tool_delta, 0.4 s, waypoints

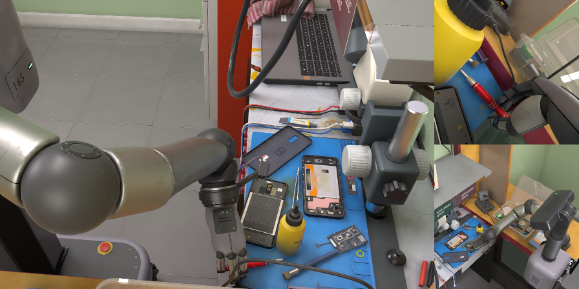R 28 634 352, 4 99 -13, 16 -13 -98, 21, tips 13 23 104, 20 56 106, 6 56 105, -9 34 56. Camera 654, 0 70 71, 100 0 0

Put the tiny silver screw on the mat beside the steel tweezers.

R467485438517542494499t500500500i500500499m500501500r500500500
